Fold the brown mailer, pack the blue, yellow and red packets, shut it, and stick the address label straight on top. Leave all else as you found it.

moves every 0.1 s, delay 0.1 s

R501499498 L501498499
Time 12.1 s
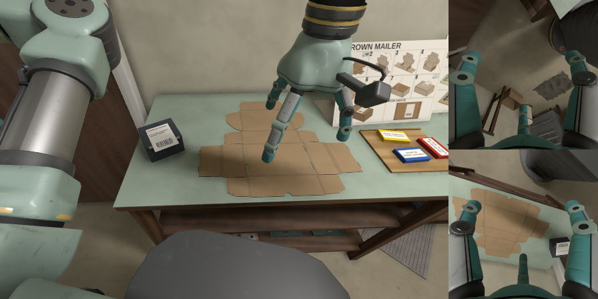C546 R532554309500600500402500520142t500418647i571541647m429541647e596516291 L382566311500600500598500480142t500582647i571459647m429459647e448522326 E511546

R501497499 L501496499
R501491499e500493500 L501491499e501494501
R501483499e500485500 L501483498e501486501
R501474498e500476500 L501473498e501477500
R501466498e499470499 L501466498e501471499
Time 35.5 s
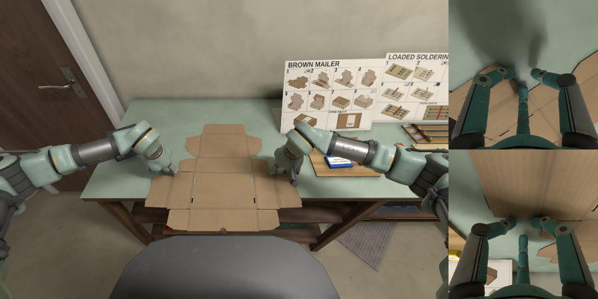C548 R555647350500596527414486549030t500477647i520512646m480512647e612580294 L448647352501596528501472596031t500524647i520488646m480488646e390581295 E500549

R494476494495503512500t500499500i500500501 L519478491496496492500i504496501m495495501
R492482492492504517500t500501499i499500500 L526484489494494489500t500504500i503500500m497499500
R491490491490505521500t500502499 L532492486493494487500i501502499m499502499
R491494491490505523500 L534496486493493486500t500504500i502501499m498502499
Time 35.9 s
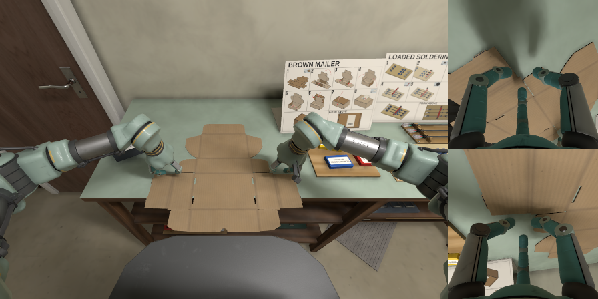C548 R553641348488597522418478553031t500476647i521512647m480512647e615579292 L454641349508597524494477597042t500527647i525484647m475483647e390580296 E500549

R492494491490505523500 L534498486493493485500
R493494491490505523500 L533499486493493485500t500504500i503499500m497499500
R493493491489505523500 L533499485493493485500
R493493491489505523500 L533499485493494485500t500504500i504498500m497498500
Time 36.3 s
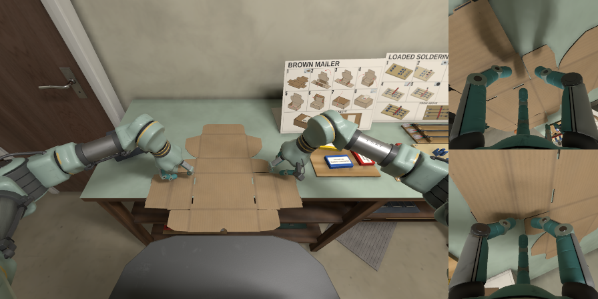C548 R549639345465593512428465561030t500477647i520512647m480512647e618583287 L465641344521596517484486598047t500532647i527484647m473484647e393584296 E500549

R495493492489505523500 L533499486493493485500m497498500
R495493493490505523500 L533499486492493485500t500504500i504498500m497498500
R496493493490505523500 L533499486492493485500m497498500
R497493493490506523500 L533499486493493485500t500504500i503498500m496498500
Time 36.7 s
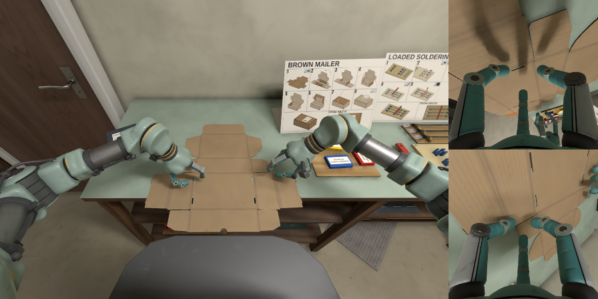C548 R547637343444583504442457569030t500477647i520512647m480512647e620587282 L475641340535593511476497597055t500536647i531482647m470482647e395590295 E500549

R498494493489506523500 L532500485493493485500i503498500
R499494494489505523500 L532500485493493485500t500504500i503498500m497498500
R500494495490505523500 L532500486493493485500t500503500i503498500m497498500
R500493495490505523500 L532500486493493485500t500504500i503498500m497498500
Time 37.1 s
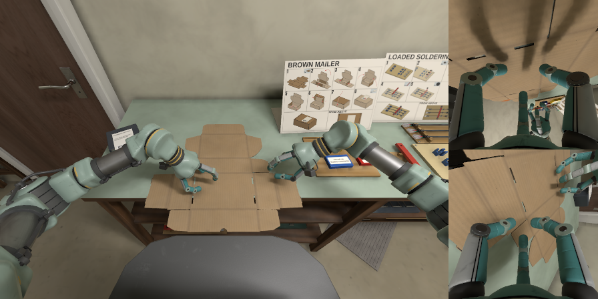C548 R546635341425566499458453577030t500477647i520512647m480512647e620592278 L486641336549587507469510594063t500540647i534480647m466480647e398597293 E500549

R501493495490505523500 L532500486493494485500t500503500i503498500m497498500
R502494496489505523500 L531501485493494485500t500504500i504498500m497498500
R503494496489505523500 L531501485493493485500t500503500i504498500m497498500
R504495496489506523500 L531501485493493485500t500503500i504498500m496498500
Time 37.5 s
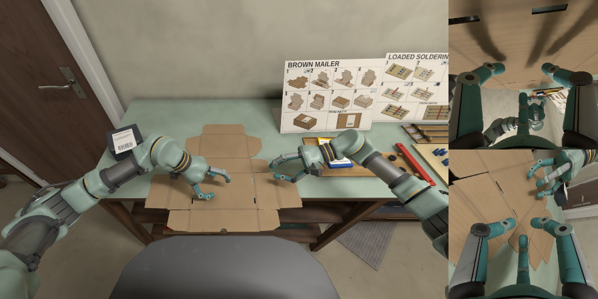C548 R546633340411545498474453585030t500477647i520512647m480512647e619597274 L497641331562578504465523591071t500544647i538478647m463478647e402605289 E500549

R505496496489506522500 L531501485493493485500t500503500i503498500m496498500
R505496497490505521500 L530501486493493486500t500503500
R503497497493504516500 L522500489495495490500
L512500494497497494500i501500500
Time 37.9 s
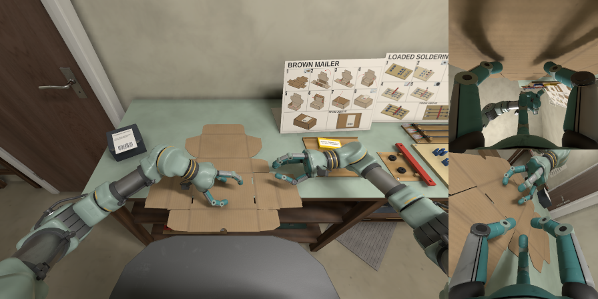C548 R547631339403523499490459591030t500477647i520512647m480512647e617603271 L507642327573568504463535586079t500547647i541476647m459476647e407613284 E500549

hold
hold
hold
hold
hold
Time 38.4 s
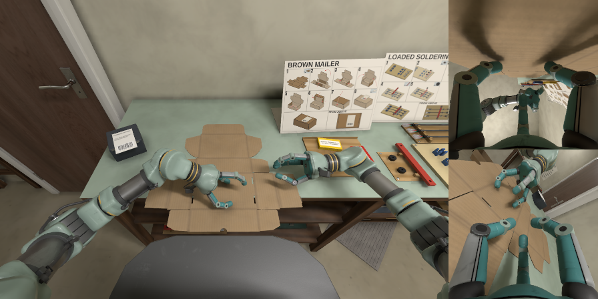C548 R548631339401517500494460592030t500477647i520512647m480512647e616605270 L509642326575566504463538584080t500548647i541476647m459476647e409616282 E500549

L499499499
L498499499
hold
hold
L499499499
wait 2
Rt500495501i504502501m496502501
Rt500473505i523513505m477513505
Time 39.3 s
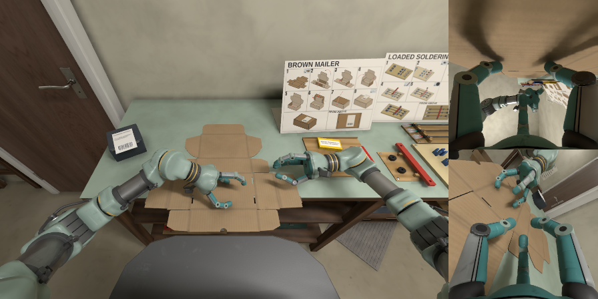C548 R548631339401517500493460592030t500477647i520512647m480512647e616605270 L509642326575566504462538584080t500548647i541476647m459476647e409616282 E500549

Rt500444499i551529498m449529498
Rt500429484i559534488m441534488
Rt500446479i553531477m446531477
Rt500468481i532519480
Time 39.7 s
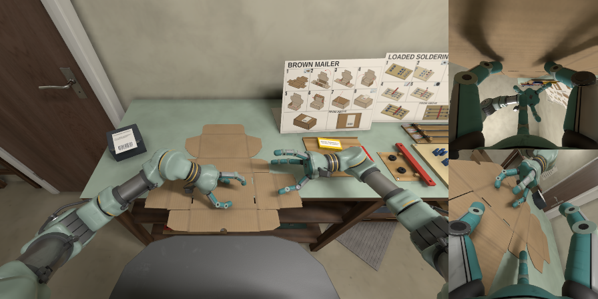C548 R548631339401517500493460592142t500412642i572541645m428542645e616605270 L509642326575566504463538584080t500548647i541476647m459476647e409616282 E500549

hold
hold
Rt500493494
Rt500499497
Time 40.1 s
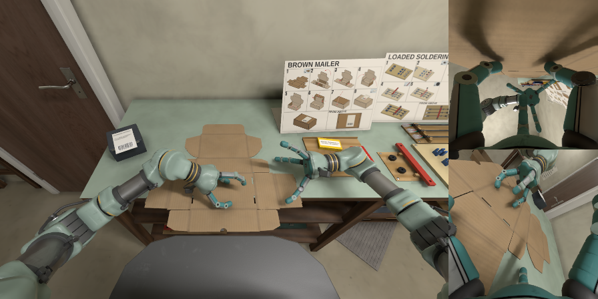C548 R548631339401517500493460592142t500392628i594554630m405555629e616605270 L509642326575566504463538584080t500548647i541476647m459476647e409616282 E500549

Rt500500499 L499501499
L499505499
L499508499502500500500
L500509497506500500500
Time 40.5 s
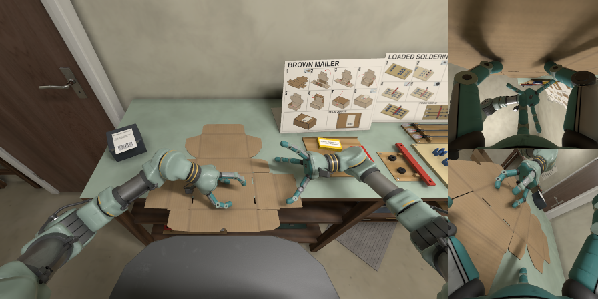C548 R548631339401517500493460592142t500392627i594554630m405555629e616605270 L509643326575566504463538585079t500547646i541476647m459476647e409616282 E500549

L500508494510500500500
L500506493513500500500
L500503492514500500500t500503501i505502501
L500502493515500500500i507501502
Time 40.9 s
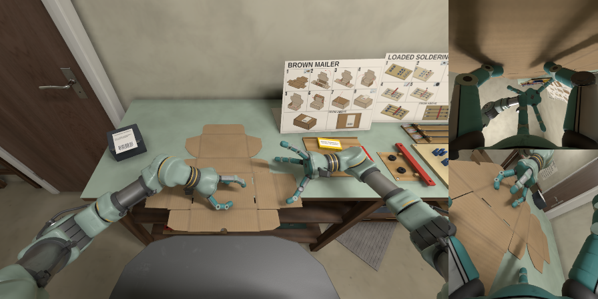C548 R548631339401517500493460592142t500391627i594554630m405555629e616605271 L508644326575565511463529588076t500547646i535474645m459476647e408618280 E500549

L501503493515500500500i509501502
L501503493515500500500t500502500i511501502
L501504494514500500500i512501502
Li514501502
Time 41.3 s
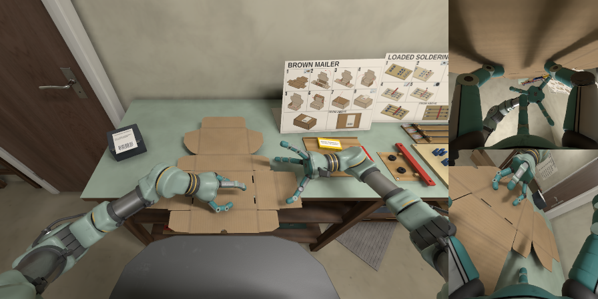C548 R548631339401517500493460592142t500391627i594554630m405555629e616605271 L509643324576562521463514592076t500548647i534475645m459476647e406620275 E500549

R500499500 Li515501502
Li517501502
Li518501502
L500505499t500501500i519501502
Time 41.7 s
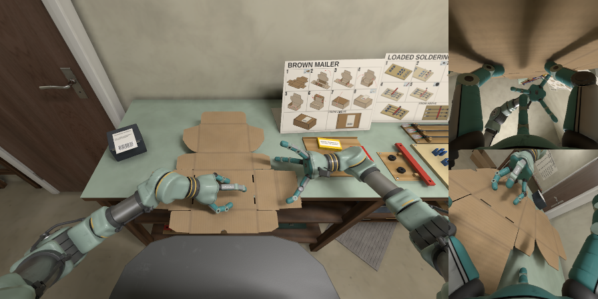C548 R548631339401517500493460592142t500391627i594554630m405555629e616605271 L509643324576561524463509593077t500548647i535475646m459476647e406621273 E500549

Li520501501
Li521501501
Li522501501
R494500499 Li524501500
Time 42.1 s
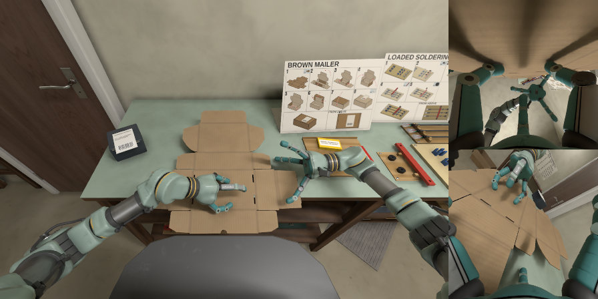C548 R548631339401517500493460592142t500391627i594554630m405555629e616605271 L509643324576560524463509593077t500548647i536476646m459476647e405621273 E500549

R482504500 L500505499t500501500i524501500
R471507500 Li525501500
R463506500 L500505499500500500500i526500499
R460503500 L499505499i526500499
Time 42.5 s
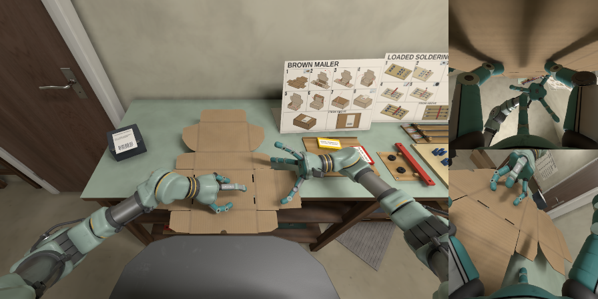C548 R542633340401517500493460592142t500391627i594554630m405555629e614606272 L509642324576560525463509592078t500548646i538477647m459476647e405621273 E500549

R458500499 L499505499i527500499
R458499499
R457499499 L499505499i527499498
R463499500
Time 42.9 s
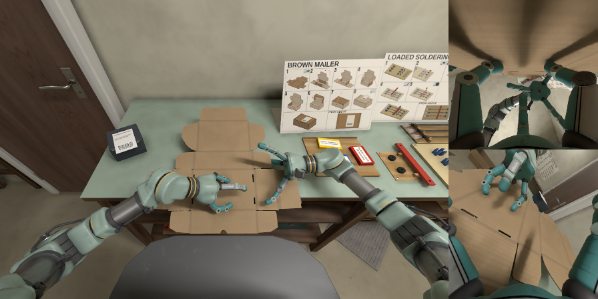C548 R530633340402517500493460592142t500391627i594554630m404555628e609610273 L509642324576560525463509592078t500548646i540477647m459476647e406621273 E500549

R474498500 L498505499
R486498500 Lt500502501i525499498
hold
L498505499i524499498
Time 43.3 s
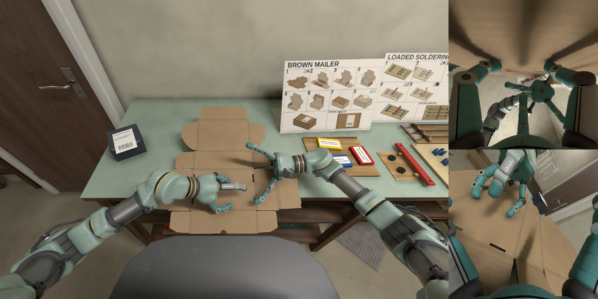C548 R522633340401517500494461592142t500391627i594554630m404555628e606612275 L509642324576560525463509592080t500547646i543476647m459476647e406621273 E500549

Li523499498
Lt500503500
hold
Li521499498
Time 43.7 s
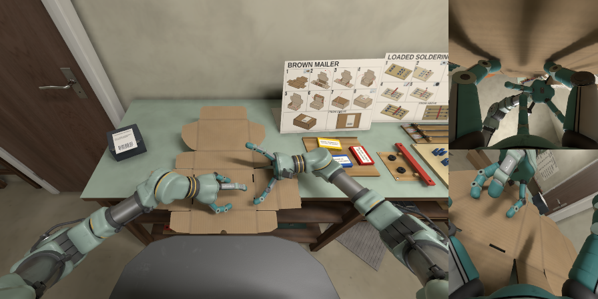C548 R522633340401517500494460592142t500391627i594554630m404555628e605612275 L509642324576560525463509592081t500547647i544476646m459476647e405621273 E500549

Rm501500500 L498505499i520500499
R499499500 Li519500499
Lt500504501i518500499
hold
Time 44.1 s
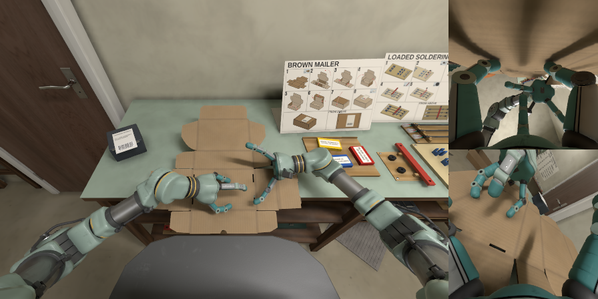C548 R522633340401517500494460592142t500391627i594554630m407554630e605612275 L509642324576560525463509592082t500547646i545476647m459476647e405621273 E500549

Rm497502498 Li517500499
Rm497502497 Lt500504500i516500499
Rm497501498 Li515500500
L499505500499500501500
L498508501494500501500i514500500
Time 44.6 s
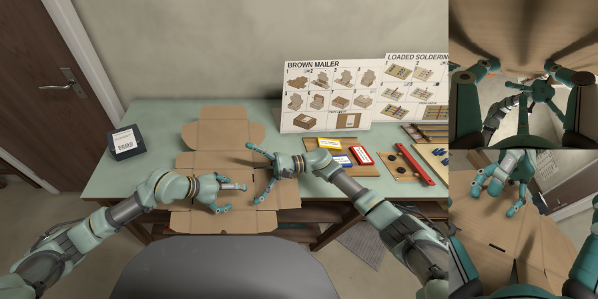C548 R522633340401517500494460592142t500391627i594554630m403556628e605612275 L509642324576560525463509593082t500548647i545476647m459476647e405621273 E500549

L498510503488500501500i513500500
Rm501500500 L498512505482500501500t500504500
L499513506479499501500i512500500
L499512505479499501500t500504500
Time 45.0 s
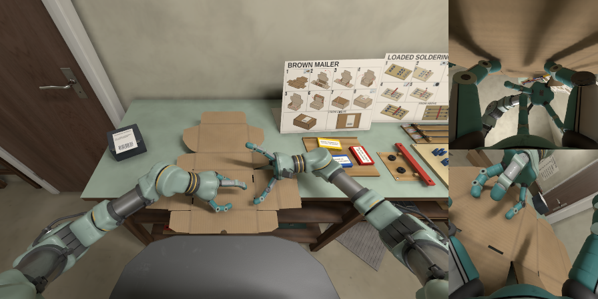C548 R522633340401517500493460592142t500391627i594554630m404556628e605612275 L509642325576563517464520591081t500548646i543475647m459476647e406620276 E500549

L500512505479498500500t500505500i513501500
R499499499m500501499 L502510504479494500500i513502500
L503509502480490499500t500507501
L504508500481488499500i510503500
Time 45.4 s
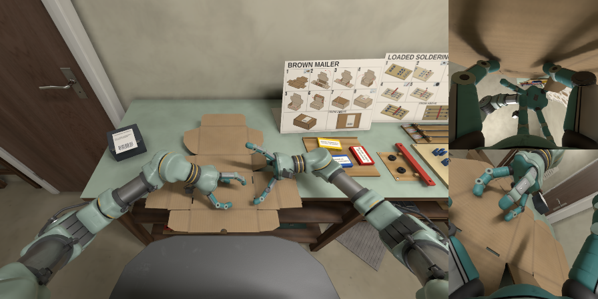C548 R522633340401517501494461592142t500391627i594554630m405554629e605612275 L509642327575565506461538584081t500545645i546474647m459476647e409617281 E500549

L505509499482487499500t500509502i506502500
L504511498485490499500t500511502i503503500
Rm499502498 L503512496t500508502i503496500m501501500
Lt500504501i497495500
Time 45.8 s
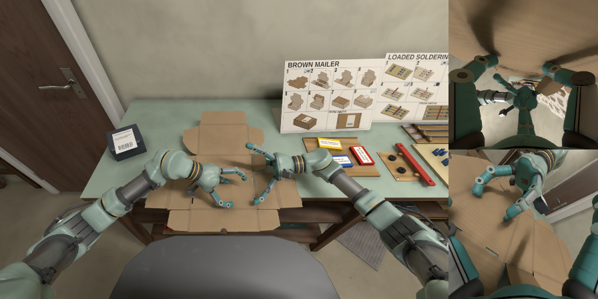C548 R522634340401517501494461592142t500391627i594554630m405554629e606612274 L510642329575565507451549573084t500544645i553478647m459476647e411618282 E500549

Rm498502498 Lt500504501i495495500
L502512493i488501500m499500500
Rm498502498
Lt500510502m499499500
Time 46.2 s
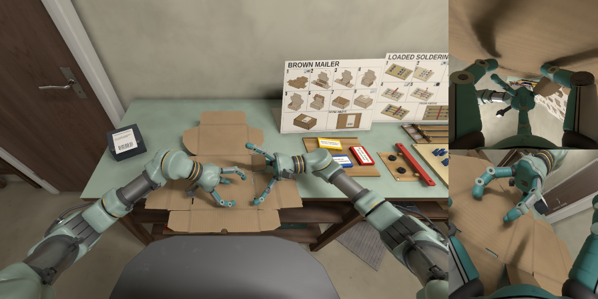C548 R522633340401517501494461592142t500391627i594554630m404555628e606612274 L510643329575566507450549571078t500540645i546474647m459477647e412618282 E500549

Lt500511503
R500497500 Lt500512503i499501500
R499488495498499500500 L503512492t500513503
R499477490496499500500m500502499 Lt500513502
R499470482 Lt500514502
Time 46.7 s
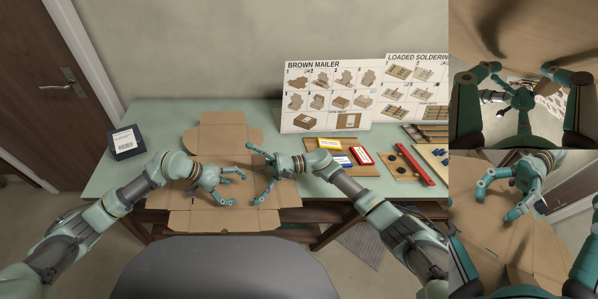C548 R522633340401517500494461592142t500391627i594554630m402556627e606612275 L510642329575565507450549571076t500541645i542476647m458476647e412618282 E500549

R499469474500500500500m504502502 Lt500516502
R498475466504499500500m505501503 Lt500517502
R498483461507499500500m506501503 Lt500518502
R497490465507499500500m506500504 L502512494t500519502
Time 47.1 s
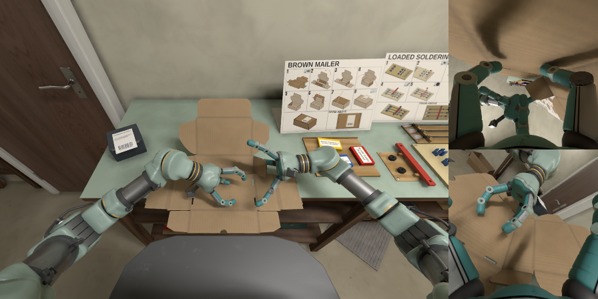C548 R522625333402518501494464593142t500391627i594554630m401556625e612610270 L510643329575566507450550571075t500540645i542476647m458476647e412618281 E500549

R497495472506499501500m506500504 Lt500520502
Lt500521502
R498498494 Lt500522502
R501498507498498501500m504498503
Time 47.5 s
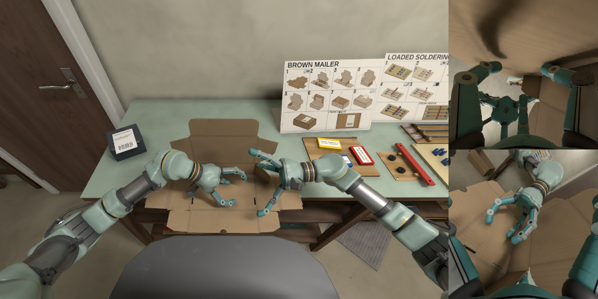C548 R522623325402518502494458590142t500391627i594554630m404557628e616609264 L510643329575566507450550571076t500541644i542476647m458476647e412619282 E500549

R505498519496498501500 Lt500524503
R514501526495499500500m503498502 Lt500525502
R523504526495499500500 Lt500526502
R535507519m499499500 Lt500527501
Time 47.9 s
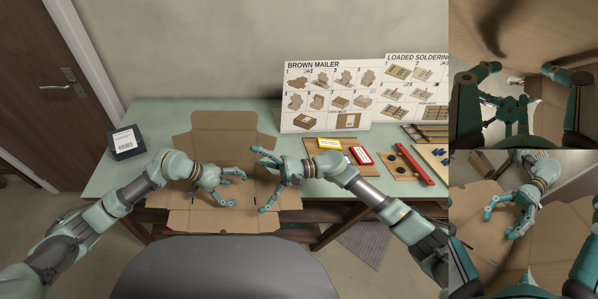C548 R524623330402517500493460591142t500391627i594554630m408555631e615609268 L510642329575565507450550571076t500542645i542476647m458476647e412619282 E500549

R543507511499500500500m497500498 Lt500528501
R549508504501500500500m496500498e512492493 Lt500529501
R550507501502500500500m497500498 Lt500529501
R538506499502500500500 L501513497t500529501
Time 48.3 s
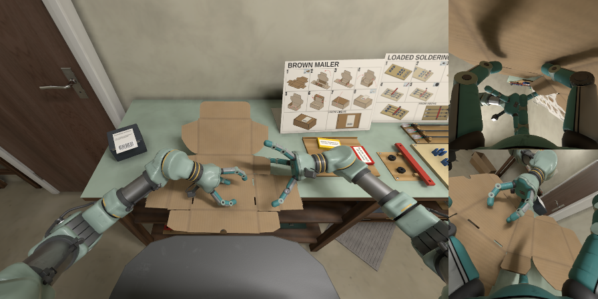C548 R536625334402517500493462592142t500391627i594554630m407555630e617606269 L510642329575565507450550571077t500543645i542476647m458476647e412619282 E500549

Lt500529500
R509501500m499501499 Lt500529500
L501513498
Lt500529500
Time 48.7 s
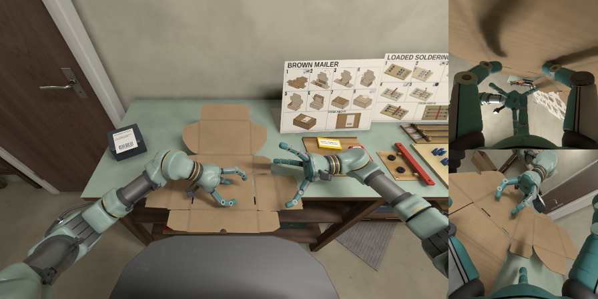C548 R545627334401517500493460592142t500391627i594554630m405554629e619604267 L510642329575565507450550571077t500544646i542476647m458476647e412618283 E500549

hold
Lt500530499
hold
hold
R500500501 L500513498
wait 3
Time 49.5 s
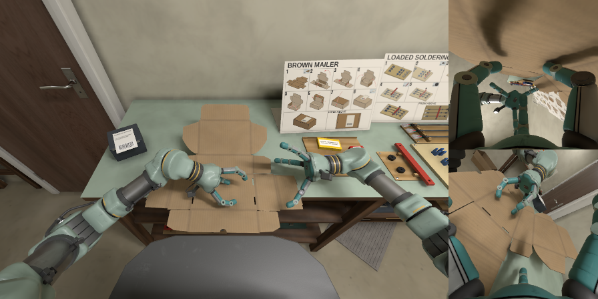C548 R546627335402517500493460592142t500391627i594554630m405555629e620604268 L510642329575565507450550571078t500545646i542476647m458476647e412618283 E500549

hold
R500499499501500500500 Lt500532498m501500500
R501498496505500500500 L499511499t500511501i498501500m502501500
R503497491510500500500 L498509499496501501500t500503501i496502500m504503500
R504496487513500500500 L497507499t500502501i496503500
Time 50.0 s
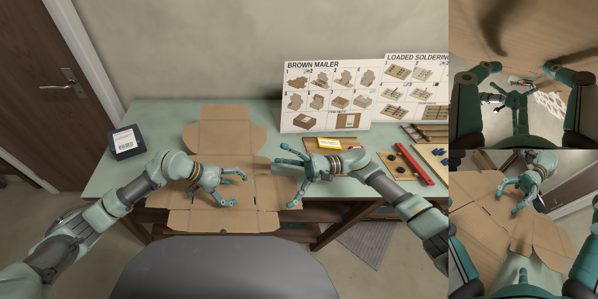C548 R546627334402517500493458590142t500391627i594554630m405555629e620604267 L510642329575566507450550571076t500543645i541476647m459476647e412618282 E500549

R504495484515500500500 L497503496496501501500t500498502i496503500m504503500
R504495482516500500500 L497501495497501501500t500502502i499501500m502501500
R504495482516500500500 L496500495497501501500t500501501i498501500m502501500
R502497483515500500500 L496499496498502501500t500501501i498501500m502501500
